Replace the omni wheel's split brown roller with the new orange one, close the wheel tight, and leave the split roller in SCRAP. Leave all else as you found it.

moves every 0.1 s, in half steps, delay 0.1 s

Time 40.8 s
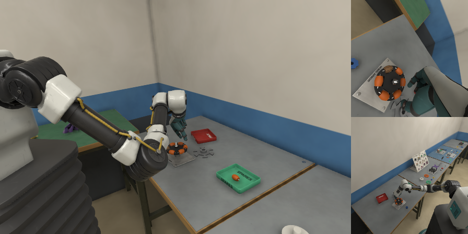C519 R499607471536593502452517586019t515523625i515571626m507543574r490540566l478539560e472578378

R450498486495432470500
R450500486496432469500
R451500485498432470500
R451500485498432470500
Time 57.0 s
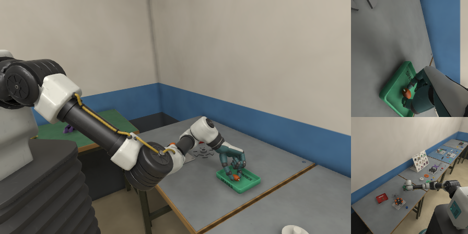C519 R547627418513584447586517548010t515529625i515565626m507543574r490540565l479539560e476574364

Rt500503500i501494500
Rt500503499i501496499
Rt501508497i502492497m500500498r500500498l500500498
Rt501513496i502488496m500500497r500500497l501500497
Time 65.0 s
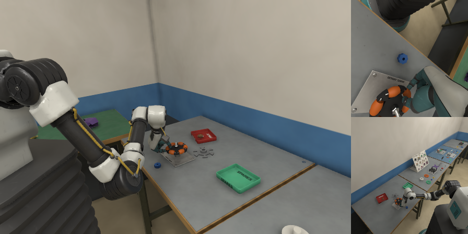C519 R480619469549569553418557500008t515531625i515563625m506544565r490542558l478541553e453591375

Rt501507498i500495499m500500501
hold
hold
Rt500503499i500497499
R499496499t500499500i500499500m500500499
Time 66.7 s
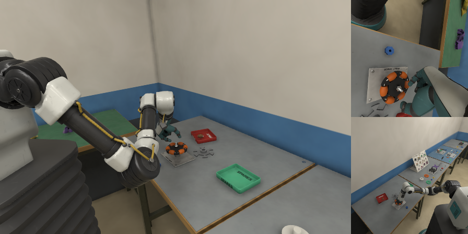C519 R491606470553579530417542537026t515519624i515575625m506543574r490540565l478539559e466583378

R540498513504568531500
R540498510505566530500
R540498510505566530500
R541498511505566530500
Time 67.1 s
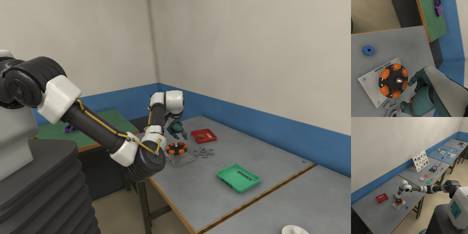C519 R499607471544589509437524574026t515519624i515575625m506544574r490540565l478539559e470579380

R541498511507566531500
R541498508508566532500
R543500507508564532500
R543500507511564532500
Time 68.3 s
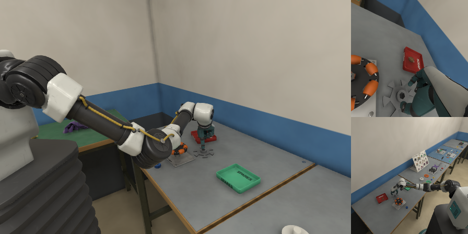C519 R524621476500600500515500599026t515519624i515575625m506544574r490540566l478539559e475573386

hold
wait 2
R496496499
hold
hold
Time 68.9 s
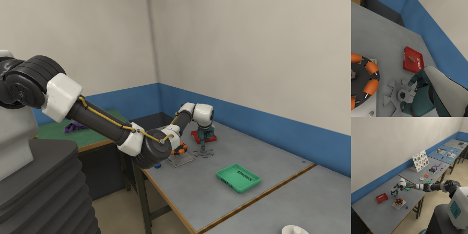C519 R524621476500600500515500599026t515519624i515575625m506544574r490540566l478539559e475574386

hold
R497504497
R497512497
R499520499
R499520499
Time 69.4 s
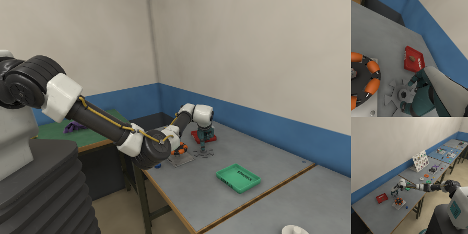C519 R524623475500600500515500599026t515519624i515575625m506544574r490540566l478539559e475574386

R499516499
R499510499500500500500
hold
hold
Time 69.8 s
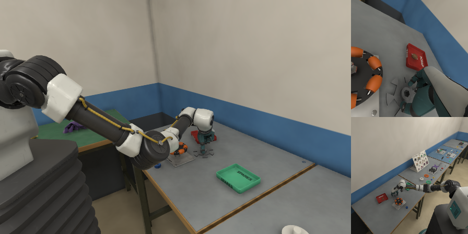C519 R524627475500600500515500599026t515519624i515575625m506544574r490540566l478539559e474575387

hold
Rt500505500i500495500
hold
Rt500505500i500495500
Rt500504500i500495500
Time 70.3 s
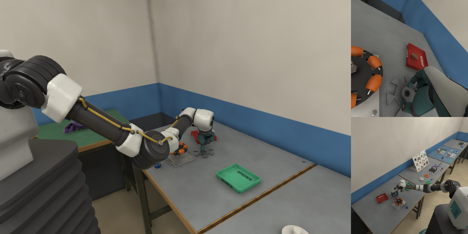C519 R524627475500600500515500599021t515522624i515572626m506544574r490540566l478539559e473575388

Rt500504500i500495500
Rt500504500i500495500
Rt500503499i500496499
Rt500509498i501491498m500500498r500501498l501501499
Rt501515496i502485495m500500497r500500497l501501497
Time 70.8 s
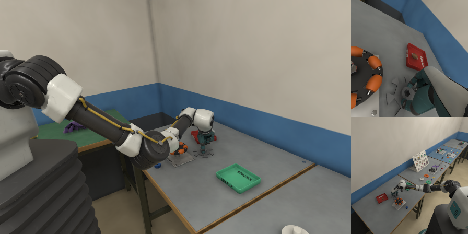C519 R524627475500600500515500599016t515525625i515568626m506544574r490540566l478539559e473575388

Rt501516496m500500497
Rt501517496i502484496m500500497r500500497
Ri502485496m500500497r500500497l500500498
Rm500500497l500500498
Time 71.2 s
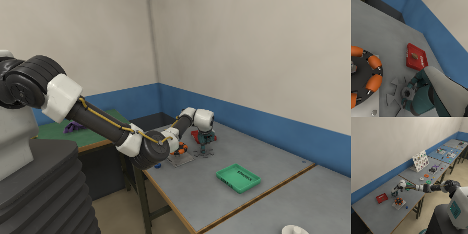C519 R524627475500600500515500599015t515526624i515566625m507544571r490540563l479540556e473575388

Rt502516496m500500497r500500497l500501498
hold
R499492499i502484495m500500497r500501497l500501498
R497482497
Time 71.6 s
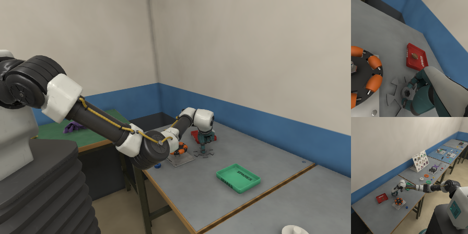C519 R524627475500600500515500599014t515526624i515567625m507544567r490540559l478541554e474575388

R494462497m500500497r500501498l500501498
R489440498
R476424497
R459420492m500501499r500501499l500500499
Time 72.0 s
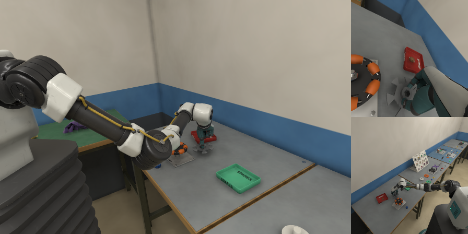C519 R523618475500600500515500599014t515526624i515566625m507544564r490541557l478542552e475574385

R439426489500502500500
R420444486499504501500
R413466485r500501499
R413480485499502501500
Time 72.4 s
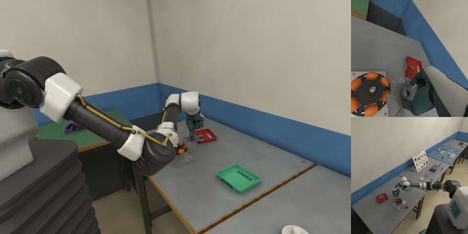C519 R510606473500600500517500599015t515526624i515566625m507545563r490542557l478542551e478573377

R419492487
R430500490
R447504492
R469508495
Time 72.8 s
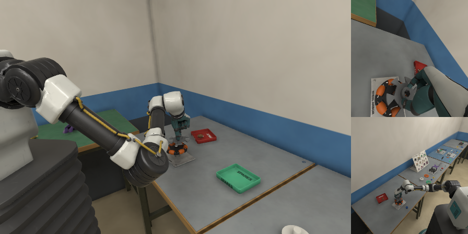C519 R495605470500600500518500598015t515526624i515566625m507545563r490543556l478542551e473577372

R487506499
hold
R499498501
hold
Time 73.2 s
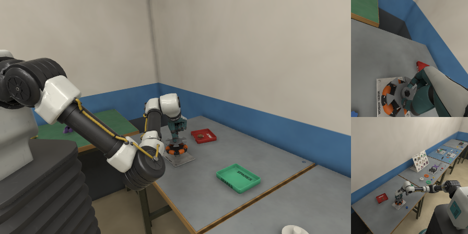C519 R492606470500600499518501598015t515526624i515566625m507545563r490543556l478542551e470580372

hold
hold
R497500500
R497504500500502500500
R497510500
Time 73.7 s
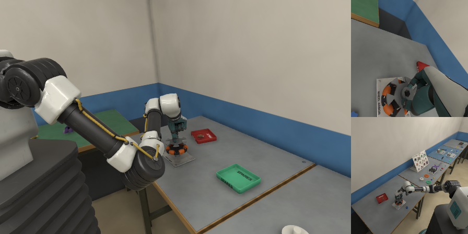C519 R492606470500600499518501598015t515526624i515566625m507545563r490543556l478542551e470580372

R496514502501502499500
R496516502
R497514500
R499514499
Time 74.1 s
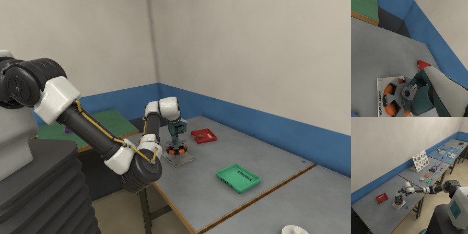C519 R492610470500600500519500598015t515526624i515566625m507545563r490543556l478542551e468582372

R497512500
R499512501
R499510501
R497508500
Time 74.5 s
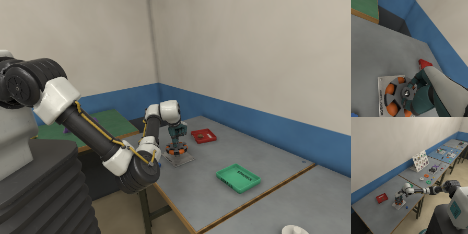C519 R492613470500600500519500598015t515526624i515566625m507545563r490543556l478542551e466583372

R497504500
hold
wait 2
Rt500508498i501492498
Rt500499500i500499500
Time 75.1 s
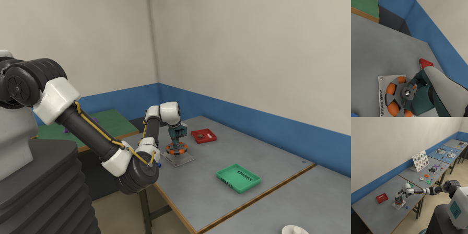C519 R492614470500600500519500598015t515525624i515567625m507545563r490543556l478542551e466583372

R499494499t500498500i500502500
R499492499t500499500i500501500
R497480500t500498500i500503500
R493470496t500495500i500505500m500500501r500500501l500500501
R474468481500502500500i500506500m500499505r500500503l501498504
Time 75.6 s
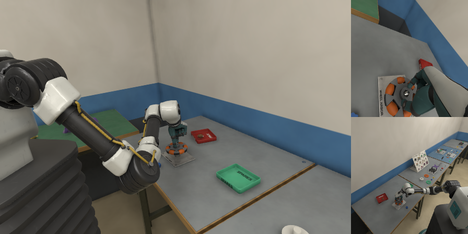C519 R492612470500600500519500598019t515523624i515570625m507545563r490543556l478542551e466583372

R449478461t500497500i500504500m500498507r500499504l500499503
R426494442500502500500m500499507r500498507l501498505
R415514432500502500500m500500506l500500503
R420542439r499501503l500500503
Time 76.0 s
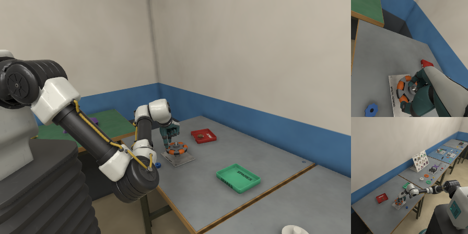C519 R481609461501600500520500598025t515519624i515574625m507543571r490541562l478540556e466582363

R435560453r500500502l500500502
R459558470m499500501r500500502
R480542487500500500500
R494522497m500500501r500499501l501500501
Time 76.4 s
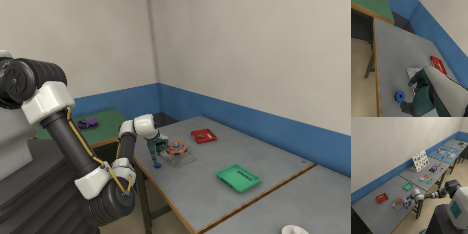C519 R470620452500600500521500598025t515519624i515575625m506543573r490541565l478540558e452589352

hold
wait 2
Rl500499501
hold
R499498504
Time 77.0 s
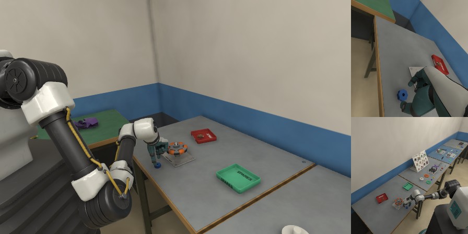C519 R469622452500600500521500598025t515519624i515575625m507543574r490540566l479539559e450589352

hold
hold
hold
R499506501
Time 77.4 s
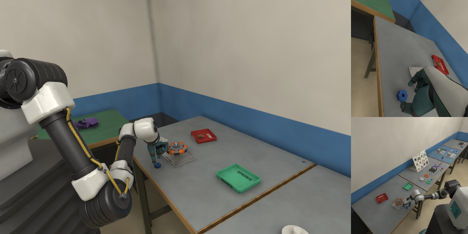C519 R470622453500600500521500598025t515519624i515575625m507543574r490540566l479539560e450590352

R497514500
R497522500
R497522500
R499520501
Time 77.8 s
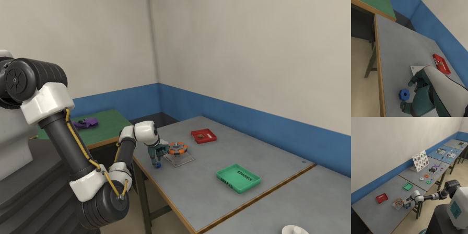C519 R469626452500600500521500598025t515519624i515575625m507543574r490540566l479539560e447591352

R499512501
R499504501
hold
hold
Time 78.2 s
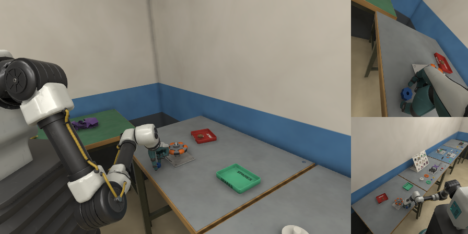C519 R470628452500600500521499598025t515519624i515575625m507543574r490540566l479539560e446591352

Rt500505500i500494500
hold
Rt500505500i500494500
Rt500505500i500494500
Ri500494500
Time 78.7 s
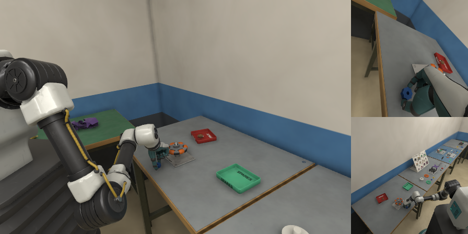C519 R470628452500600500521500598018t515524625i515569626m507543574r490540566l479539560e446591352

Rt500502500i500496500
Rt500506498i501493498m500500499l500501499
Rt501513497i502487496m500500497r500500497l501500497
Rt502518495i503483494
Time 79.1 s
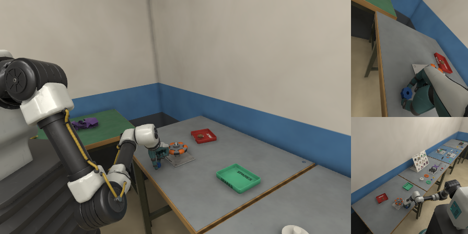C519 R470628452500600500521499598015t515525624i515566626m507543574r490540566l478539559e446591352

Rm500500497r500500497l501501497
Rt501513497i502489497m500500497r500500497l501500497
Rt501509498i501494498m500500497r500500497l501500498
Rm500500497r500500497l500500498
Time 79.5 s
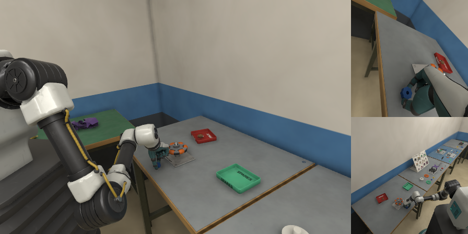C519 R470628452500600500521500598014t515526624i515565625m507544570r490540562l479539555e446591352

Ri501493498m500500497r500500497l500500498
R499488501t501508498m500500497r500501498
R500472503m500500497r500501498l500501498
R510450512
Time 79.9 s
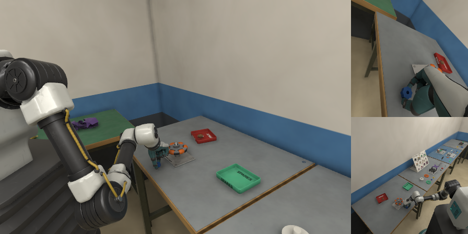C519 R470627452500600500521500598014t515526624i515566625m507544566r491540559l479539553e447591352

R525432523
R541422535i501492499m500501499r499501499l500501499
R553422546
R563440556
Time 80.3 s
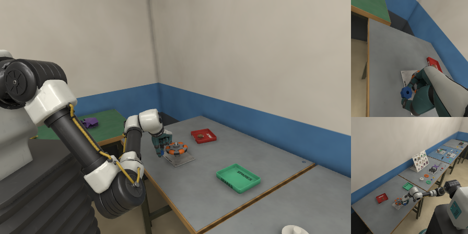C519 R476614457500600501521499598014t515526624i515567625m507544564r490541557l479541552e458586356

R567456560i501491498r500502500
R561476554
R548492542t501509498i501489497r500501499
R528504523t501511498i502488497m500500499
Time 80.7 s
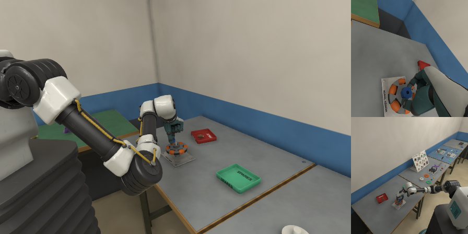C519 R489607468500600500521500598014t515526624i515566626m507545564r490543557l478541551e468581368

R510508510t501513497i502486496
Rt500508499i501492498r500501499l500501500
R499500501
hold
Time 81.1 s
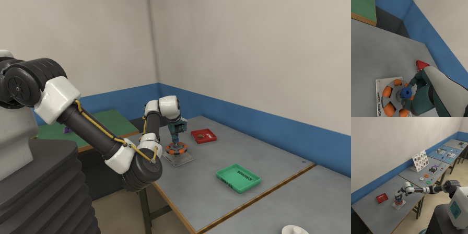C519 R492608471500600500521500598014t515526624i515566625m507545563r490543556l478542551e468581372

Rm500500501
hold
R499498499
R498500496
R498504496
